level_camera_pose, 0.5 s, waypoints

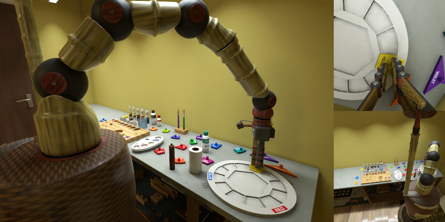R 379 406 631, 1 100 -1, 37 0 93, 9. Base. Camera 446, -1 25 97, 100 3 0
R595601408501600499537500593009 B500500500

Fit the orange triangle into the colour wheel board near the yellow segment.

R595601408501600500537500593024
